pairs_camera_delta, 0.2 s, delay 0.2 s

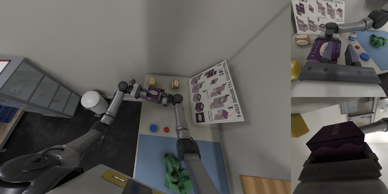R 70 -16 757, -94 -24 24, -31 87 -38, 85. L 7 -19 688, 95 29 -13, -31 89 -33, 36. Head 20 66. Camera 779, 0 -40 -92

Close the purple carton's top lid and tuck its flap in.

R: position x=+0 y=+0 z=+0 rotation rx=-0.1 ry=-0.1 rz=+0.0 grip=-3 | L: position x=-7 y=-4 z=-2 rotation rx=-0.7 ry=+0.0 rz=+0.2
